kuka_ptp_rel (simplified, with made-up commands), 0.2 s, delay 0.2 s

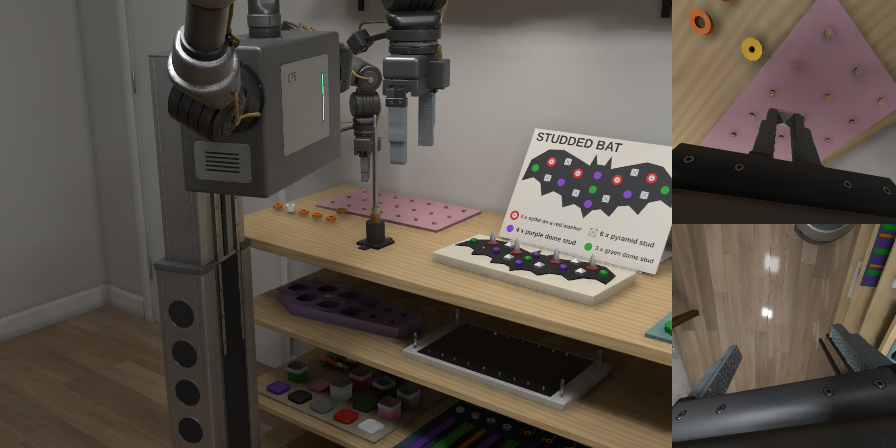R joints -27 142 34 98 -77 43 131, 477 -416 451, 0 0 -100, 0 100 0, 110. L joints 82 131 -110 92 -64 4 63, -22 731 102, 0 0 -100, -21 98 0, 17. Torso joints 782. Base. Camera 804 -1465 679, -37 88 -29, 92 38 -2

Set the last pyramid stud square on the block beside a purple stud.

R: PTP_REL {A1 0.06, A2 0.11, A3 0.01, A4 -0.07, A5 -0.07, A6 0.12, A7 -0.03}
L: PTP_REL {A1 0.78, A2 -3.49, A3 0.92, A4 6.38, A5 -2.13, A6 -3.17, A7 5.95}
L: GRIP(0.0)
SET_torso({t1 -0.8})
